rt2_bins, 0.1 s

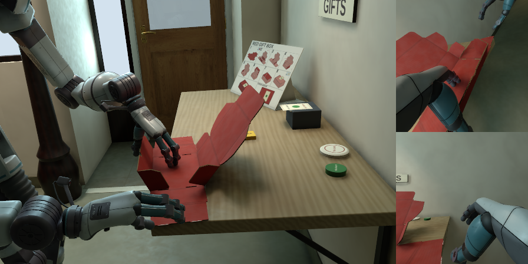R 575 -358 64, 67 45 -59, 74 -38 55, 83, tips 22 7 153, 30 109 154, 6 110 154. L 496 47 23, -3 4 -100, -84 53 4, 119, tips 22 20 149, 30 -136 150, 6 -135 152. Base. Camera 699 -1012 517, -4 93 -36, 100 2 -7

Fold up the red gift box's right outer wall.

0 128 130 117 128 128 126 78 128 128 128 128 128 128 128 128 128 128 128 128 128 128 128 0 128 128 128 128 128 128 128 127 128 128 128 128
